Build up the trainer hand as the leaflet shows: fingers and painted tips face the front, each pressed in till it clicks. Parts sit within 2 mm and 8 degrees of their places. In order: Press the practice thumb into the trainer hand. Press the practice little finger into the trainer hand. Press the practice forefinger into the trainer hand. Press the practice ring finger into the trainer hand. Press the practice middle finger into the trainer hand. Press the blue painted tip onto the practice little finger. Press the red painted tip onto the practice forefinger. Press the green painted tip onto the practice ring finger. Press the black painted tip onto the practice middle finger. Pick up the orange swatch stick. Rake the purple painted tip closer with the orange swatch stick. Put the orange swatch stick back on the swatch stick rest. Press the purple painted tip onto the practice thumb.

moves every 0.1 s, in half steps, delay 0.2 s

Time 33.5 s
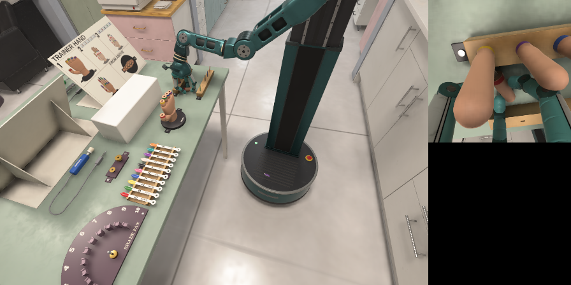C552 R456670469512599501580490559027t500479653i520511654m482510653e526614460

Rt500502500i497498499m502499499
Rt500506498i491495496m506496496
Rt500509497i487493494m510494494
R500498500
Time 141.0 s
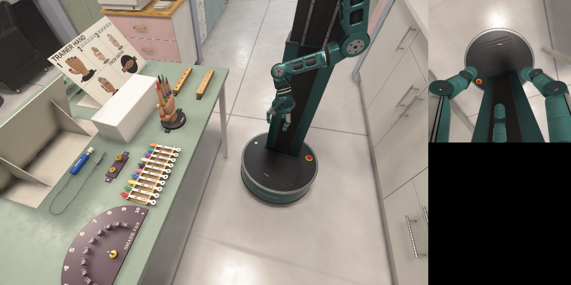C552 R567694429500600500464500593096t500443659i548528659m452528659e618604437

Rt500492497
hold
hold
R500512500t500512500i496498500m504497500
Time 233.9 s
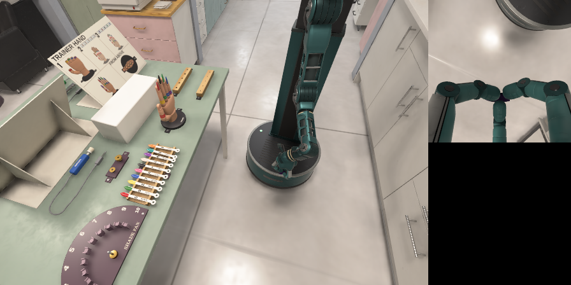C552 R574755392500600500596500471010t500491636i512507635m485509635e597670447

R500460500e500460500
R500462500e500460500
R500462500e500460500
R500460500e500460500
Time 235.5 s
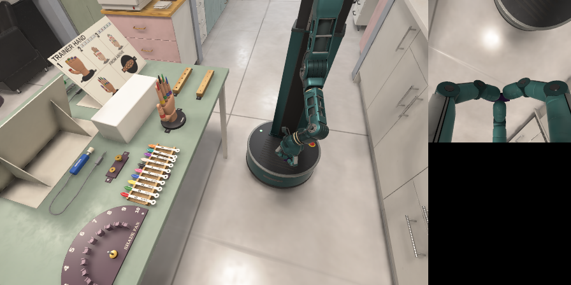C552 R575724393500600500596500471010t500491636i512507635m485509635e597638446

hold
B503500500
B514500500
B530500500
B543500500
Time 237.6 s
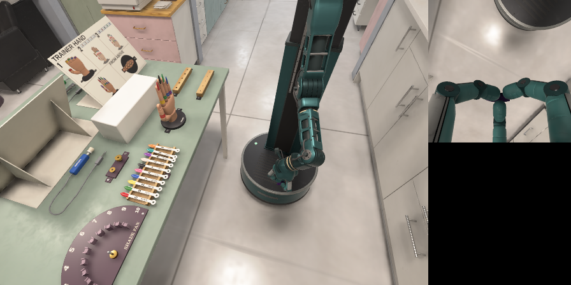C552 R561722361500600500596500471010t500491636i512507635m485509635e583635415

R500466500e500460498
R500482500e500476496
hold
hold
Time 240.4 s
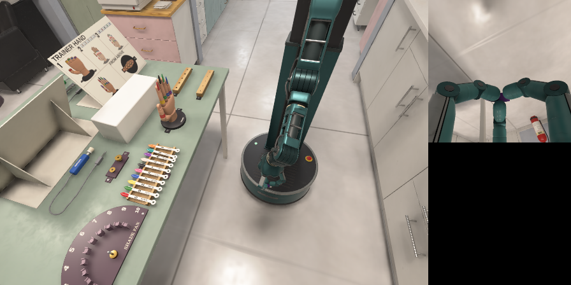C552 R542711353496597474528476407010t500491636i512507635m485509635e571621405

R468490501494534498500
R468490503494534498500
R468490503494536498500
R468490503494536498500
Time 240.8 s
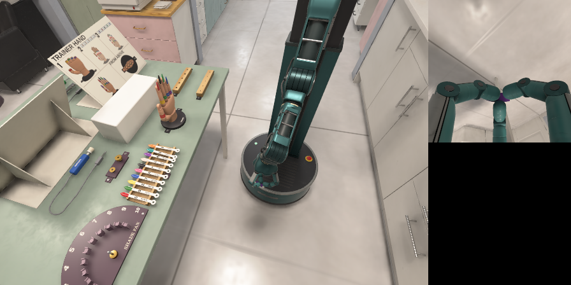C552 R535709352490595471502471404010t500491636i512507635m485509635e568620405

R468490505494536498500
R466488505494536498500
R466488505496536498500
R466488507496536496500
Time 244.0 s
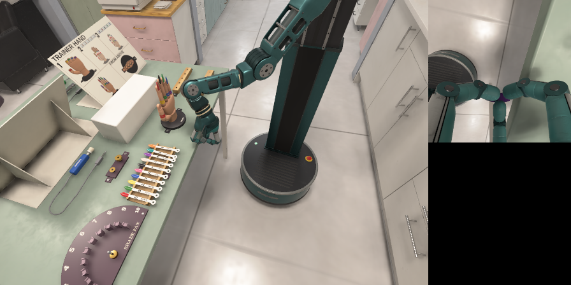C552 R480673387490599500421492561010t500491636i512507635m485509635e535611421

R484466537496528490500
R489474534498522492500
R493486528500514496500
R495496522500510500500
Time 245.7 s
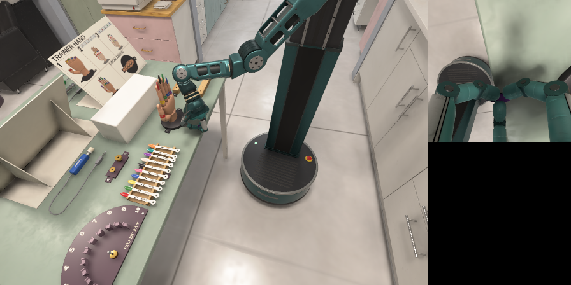C552 R474670401500600500444500583010t500491636i512507635m485509635e528608429

R498516500
R500514500
R500510500498500500500
R500506500
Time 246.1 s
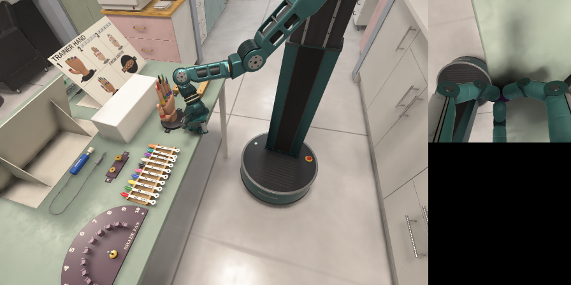C552 R473674401500600500445500583010t500491636i512507635m485509635e528607429

hold
hold
Rt500501499i499500499m503498499
Rt500493500i504502500m499501500
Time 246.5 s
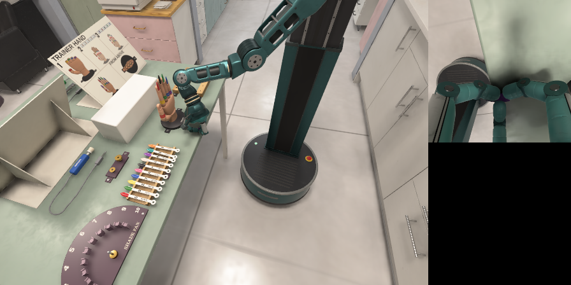C552 R473675401500600499445501583010t500491636i512507635m485509635e527606429

Rt500485501i509505501m494503501
R500502500t500482502i510506501m492504501
Rt500485502i509505501m493504501
Rt500489502i507504501m494503501
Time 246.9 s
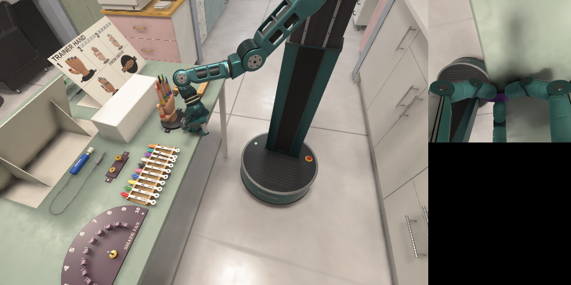C552 R473675401500600499445501583021t500483636i517510635m483510635e527607429

Rt500493501i505503501m496503501
Rt500500499
Rt500503499m497502502
Rt500504499
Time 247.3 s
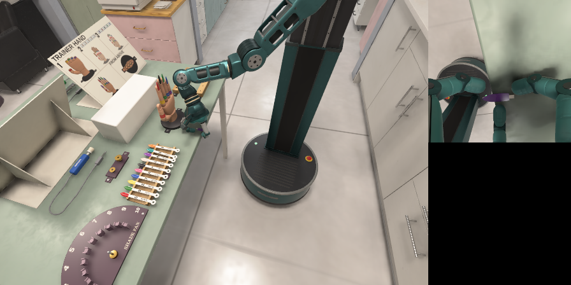C552 R473675401500600499445500583040t500470637i524514636m477513636e527606429

hold
Rt500501500m498501502
Ri500500501
Rm499501502
hold
Ri500500501
Ri499500501
hold
Ri499499501m499500502
hold
R502498500i499499501
R502490500m500500501
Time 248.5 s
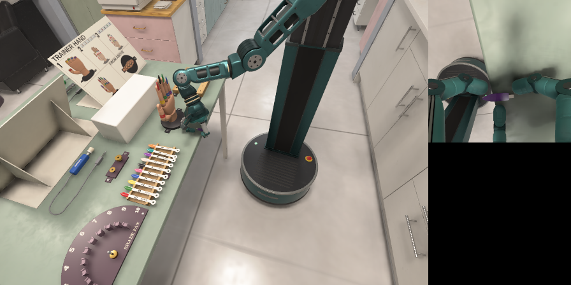C552 R473675401500600499445500583038t500473636i524514637m476514637e527606429

R500476500i499500500
R500462500i500500499m501499499
R500460500
R500466500
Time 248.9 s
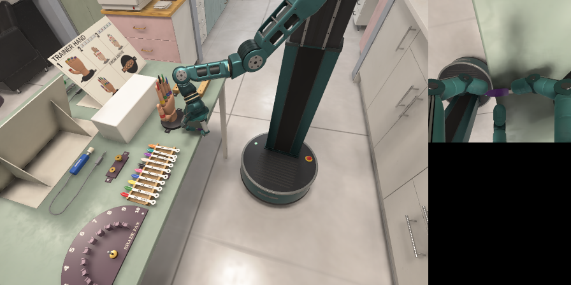C552 R473670401500600499445501583037t500473636i523513637m476514638e528607429

R500478500
Rm500500499
R500498500
hold
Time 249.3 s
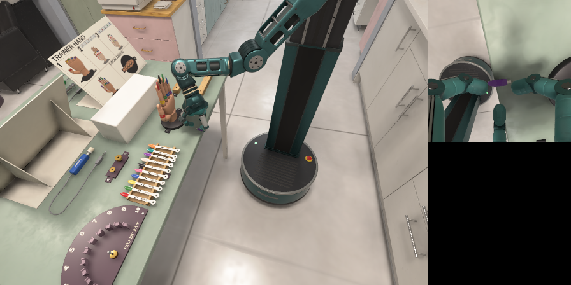C552 R473665401500600499445501583037t500473636i523513637m477513637e528608429

hold
Rt500498502i502501502m498501502
Rt500486511i512507511m488507511
Rt500465517i531518517m470518517
Rt500451514i541524514m459524514
Rt500461506i538522505m462522506
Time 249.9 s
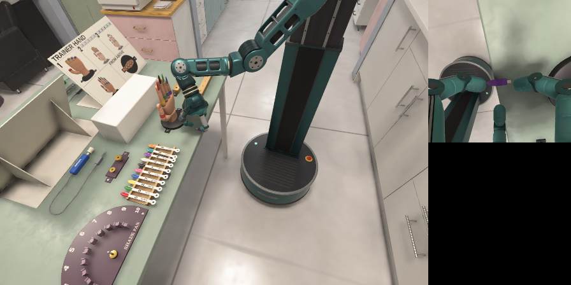C552 R473665401500600499445501583051t500466643i529517643m471517643e528608429

Rt500474499i524514499m476514499
hold
hold
hold
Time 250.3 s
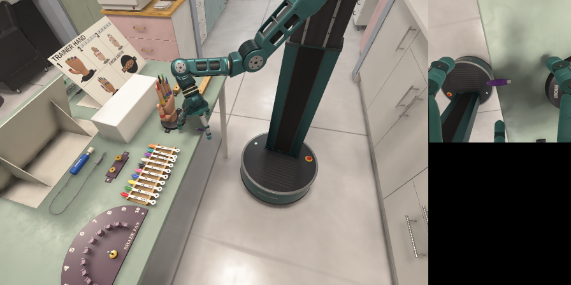C552 R473665401500600499445501583147t500419653i571541653m429541653e528608429

R502500494502500502500t500510500i495497500m505497500
R502498488502502506500t500514500i490494500m510494500
R509494482502500510500i490494500m511494500
R515490481502500512500t500507500i491495500m510494500
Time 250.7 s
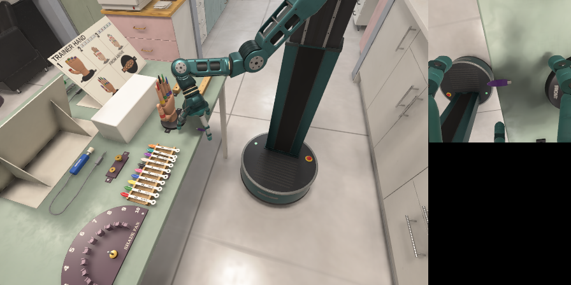C552 R473665401499600500445499583144t500421653i570541653m430540653e529608429

R519500481505504516500t500504500i491495500m510494500
R521516485511510520500t500504500i491495500m510494500
R520526491517516521500t500505500i491495500m510494500
R518528495519518523500t500507500i491495500m510494500
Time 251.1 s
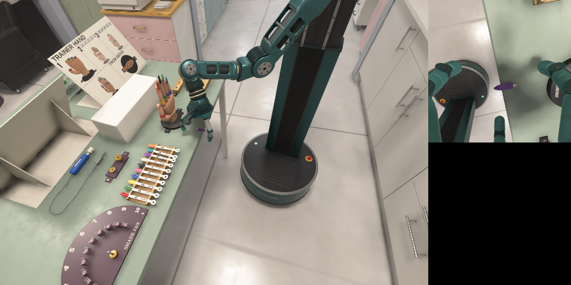C552 R476665397488599504447490584118t500432653i558534653m443533653e536613428

R516528499519518525500t500508500i490495500m510494500
R514528505519518525500t500508500i490494500m510494500
R512522508517518525500t500508500i490494500m510494500
R510518510515516527500t500508500i490494500m510494500
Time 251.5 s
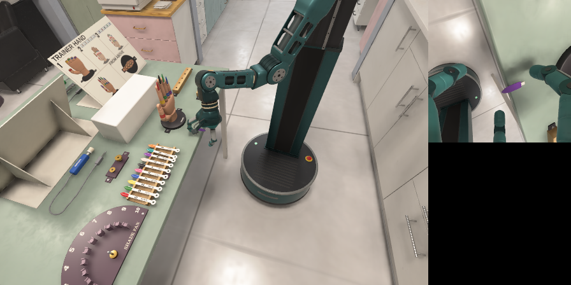C552 R480671396473594520463470588095t500440653i548527653m455526653e548620426

R508514510515514529500t500508500i490494500m510494500
R508508510515512531500t500509500i489494500m511494500
R508502510513510533500t500512500i489494500m511494500
R508498512513508533500t500512500i489494500m511494500
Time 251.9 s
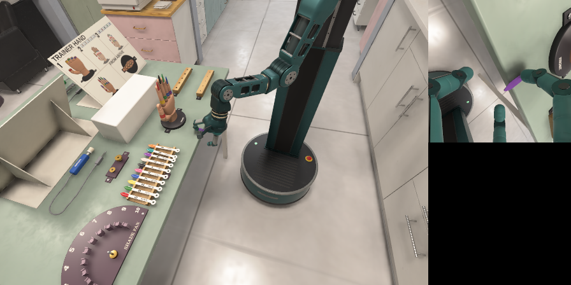C552 R481674399458583536481454587070t500450653i536521653m467519653e558624426

R506494510511508534500t500513500i489493500m511494500
R506490508509506534500t500513500i489493500m511494500
R506486506509502534500t500513500i490494500m505497500
R506482504509500534500t500513499i494497499m505497499
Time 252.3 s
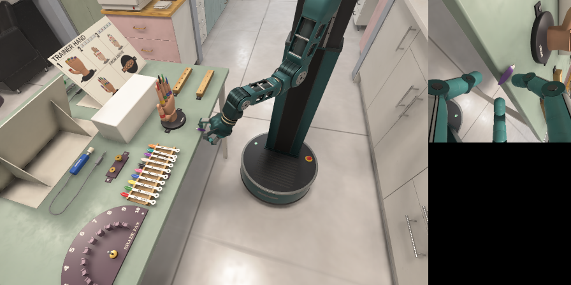C552 R482673402441567546500444583041t500465653i523513653m479512653e568627429

R506478500507498536500t500508499m502499499
R508474498505494536500t500505498i492496497m508495497
R510474494503492534500t500502500i499499500m501499500
R510474490503490534500t500504501
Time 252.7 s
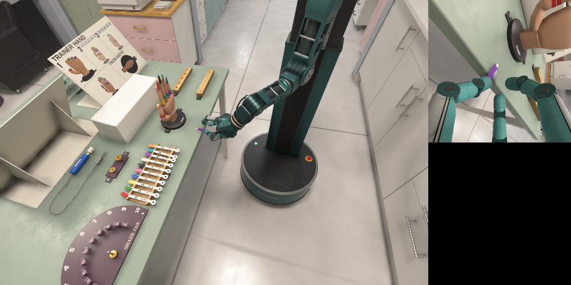C552 R483667402424544548517442579020t500479652i515509652m486508652e578629434

R513474486503488534500t500503501
R515478485503488532500t500501499i498499499m501499499
R515486483503486530500t500501500i501500500m499500500
R515494483501486528500t500501500
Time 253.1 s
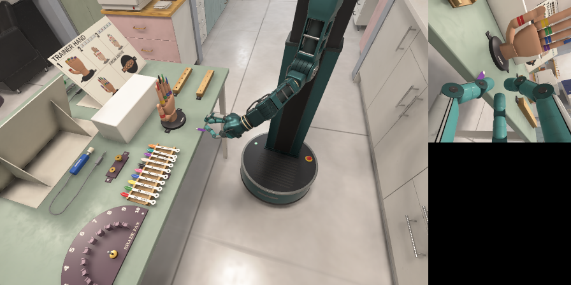C552 R485661400413525543524445580017t500482653i514508652m486508652e582630438

R510504488501492522500
R506516494501494516500
R498524502502498512500
R496526508502502510500
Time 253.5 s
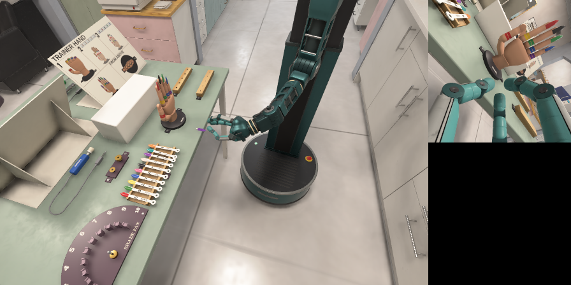C552 R487660396407507536528449581017t500483652i514508652m486508652e585630441

R498512506502502508500
R502498502500498504500
R502494500500498502500
hold
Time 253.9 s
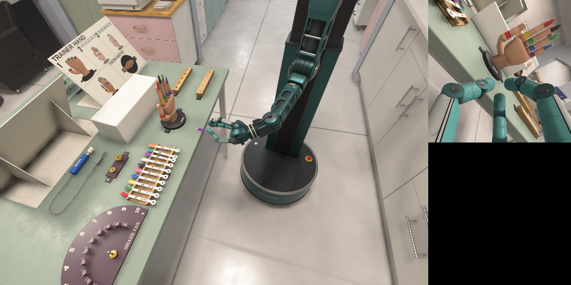C552 R487664397407500535531450581017t500483652i515508652m486508652e584630440

hold
hold
R500506500
R500518500e500518500
R500534500e500536500
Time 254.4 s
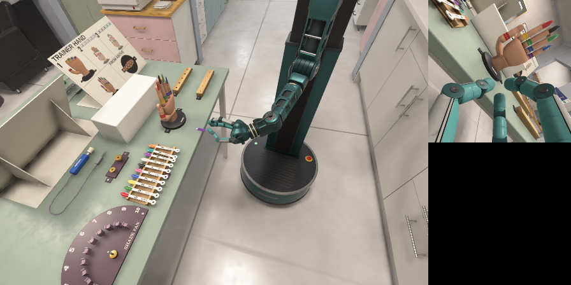C552 R487663397406500535531450581017t500483652i515508652m486508652e584630440

R500544500e500544500
R500544500e500542500
R500534500e502540502
R500518500e502526502
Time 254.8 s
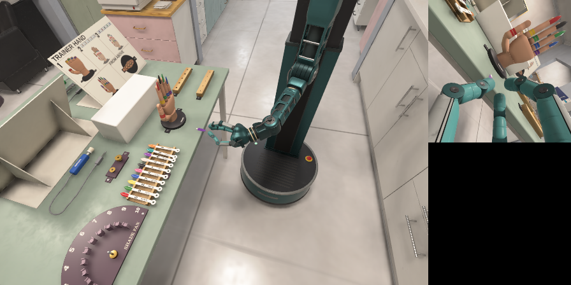C552 R487670397406500535531450581017t500483652i515508652m486508652e584636440

hold
hold
hold
hold
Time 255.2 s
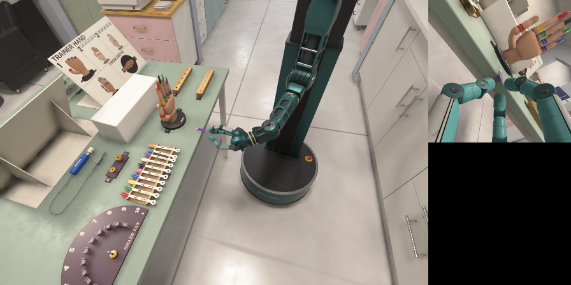C552 R487675397406500535531450581017t500483652i515508652m486508652e584642440

R488500504
R478498509500498500500
R474498511
R476500509
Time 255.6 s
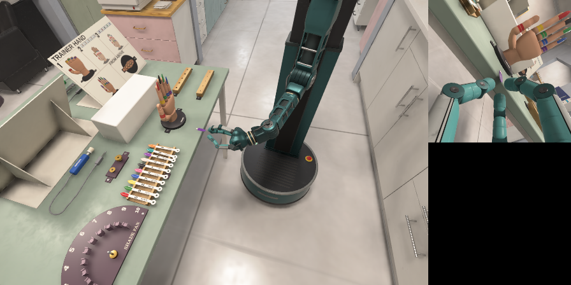C552 R485675398406500535531450581017t500483652i515508652m486508652e584641440

R480500507
R486500503
hold
R498500500
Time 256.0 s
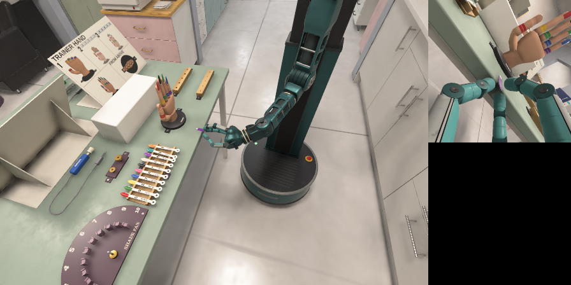C552 R481674400406500535530450581017t500483652i515508652m486508652e583641439

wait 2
R502500502
hold
R502502502
hold
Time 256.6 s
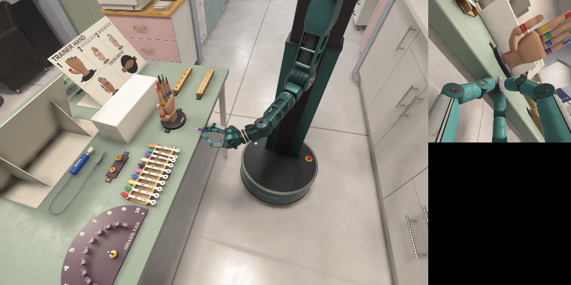C552 R480674400406500535530450581017t500483652i515508652m486508652e582641438

hold
hold
Rt500505500i496498500m503498500
hold
Rt500505500
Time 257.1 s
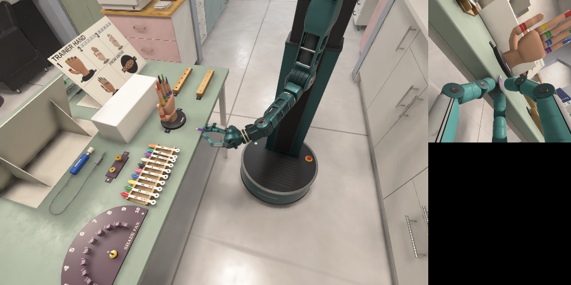C552 R480675400406500535530450581017t500483652i515508652m486508652e583641439

Rt500505500i496498500m504498500
Rt500505500i496498500
Rt500505500i496498500m504498500
Rt500505500i496498500m504498500
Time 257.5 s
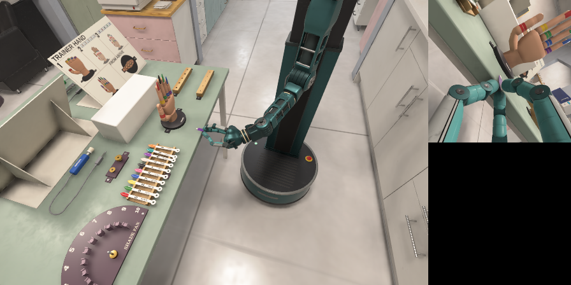C552 R480675400406500535530450581005t500491652i510506652m490506652e583641439

Rt500500499i499500500m504498500
Rt500499500m502499500
Rt500507496i491495495m507496495
Rt500514493i484491490m514492490
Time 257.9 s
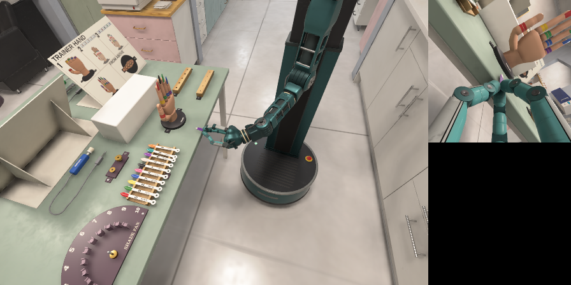C552 R480675400406500535530450581002t500492653i509505653m492505653e583641439

hold
R500492500
R500480500t500511494
R500474500i485491490
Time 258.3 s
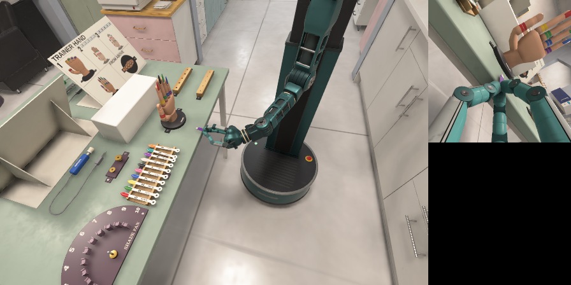C552 R480674400406500535530450581000t500494652i508504652m494504651e583641439

R500472500i484491490m513493492
R500480500
Rt500512493i483491489m514493491
hold
